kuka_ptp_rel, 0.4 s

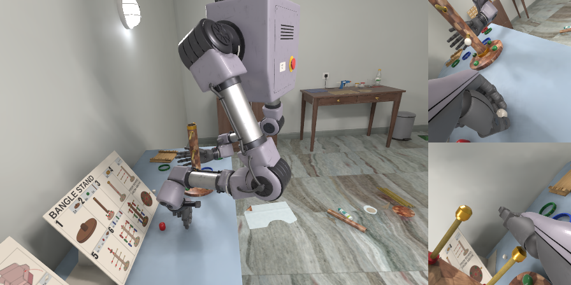R joints -3 13 73 114 -62 -22, 408 -113 877, -6 100 0, 100 6 0, 28, tips 55 104 74, 30 140 101, 5 154 102, -20 144 98, -44 123 85. L joints -32 0 114 34 -66 -70, 220 175 776, 0 0 -100, -50 87 0, 14, tips 15 -31 125, 21 -59 126, 5 -62 126, -11 -40 66, -27 -38 59. Torso joints 564. Base. Camera -292 719 1380, 51 -78 -36, -85 -53 -7

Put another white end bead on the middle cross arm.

R: PTP_REL {A1 -0.01, A2 1.61, A3 -0.75, A4 4.77, A5 -1.64, A6 -2.95}
R: GRIP(28.5)
R: SET_index({index_x 0.0, index_y 2.1, index_z -2.1})
L: PTP_REL {A1 -0.13, A2 -0.03, A3 0.27, A4 -0.05, A5 -0.12, A6 0.07}
L: GRIP(0.0)
L: SET_thumb({thumb_x 1.3, thumb_y -9.1, thumb_z -2.9})
L: SET_index({index_x 0.0, index_y 4.3, index_z -1.9})
L: SET_middle({middle_x 0.0, middle_y 3.8, middle_z -1.2})
L: SET_ring({ring_x 0.2, ring_y -0.1, ring_z -1.2})
